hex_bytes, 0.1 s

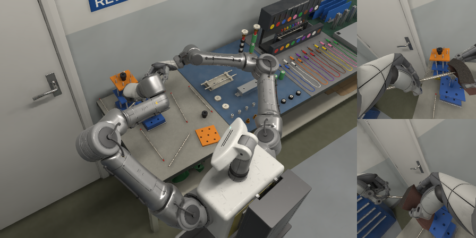R -109 1078 1068, -39 49 -78, -90 -1 44, 36, tips 13 20 135, 25 73 136, 7 71 136, -11 74 132. L -168 1057 961, 8 96 26, 94 1 -33, 0, tips 18 -43 123, 20 -58 124, 7 -49 68, -11 -46 61. Base. Camera 1362, 1 78 63, 100 -1 0

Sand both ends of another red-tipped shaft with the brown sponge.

7FB86D7CB8227FB7F8CC88008008008008008008008008008008008008017F7805800800800FF980D8077FF800800800800800800800800800800800800
